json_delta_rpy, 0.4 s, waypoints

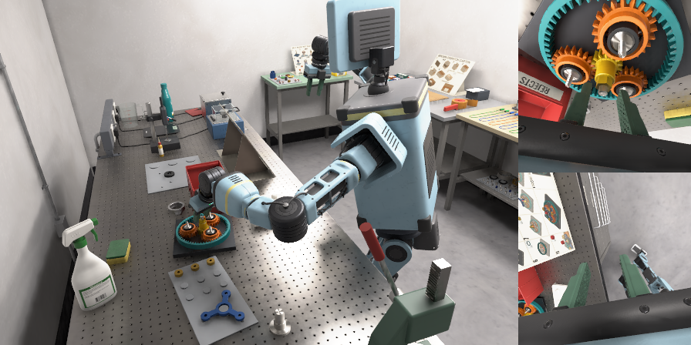R 367 -250 365, 19 -1 -98, -69 -72 -12, 41. L 538 434 91, 46 -15 -88, 29 96 -1, 36. Base. Camera -192 1319 833, 43 -78 -46, -89 -46 -5

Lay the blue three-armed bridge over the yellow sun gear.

{"right": {"position": {"x": -0.1, "y": 0.1, "z": -0.1}}, "left": {"position": {"x": -38.3, "y": 43.6, "z": 76.4}, "rotation": {"roll": 1.9, "pitch": 4.9, "yaw": -3.0}, "grip": 0.67}, "base": {"forward": 0.0, "left": -0.2, "turn_left": 0.0}}
